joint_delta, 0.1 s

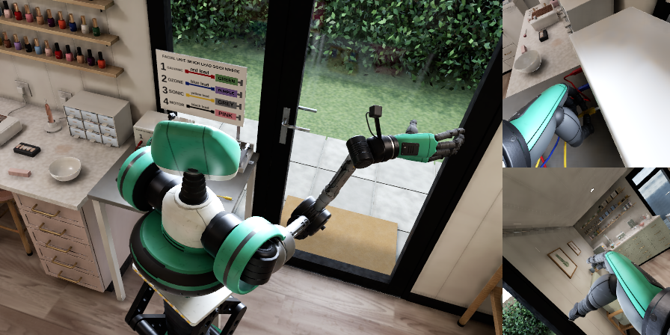R joints 73 -6 16 118 -33 -82 59, 488 -395 705, 100 0 -5, 1 -98 22, 96, tips 15 -12 123, 21 106 124, 4 106 125, -13 107 122, -28 104 102. L joints 16 44 13 64 10 -77 99, 417 692 32, 34 -1 -94, 44 -88 17, 1, tips 18 -36 106, 19 -57 108, 7 -46 62, -10 -43 56, -23 -42 51. Torso joints 332. Base. Camera -505 -614 1294, 59 48 -65, 67 -74 6

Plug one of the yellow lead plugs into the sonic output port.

R499500499498499502501500 L521499490478496506496499t501489495i502512493m500500500r500500499l501500500 B500500500
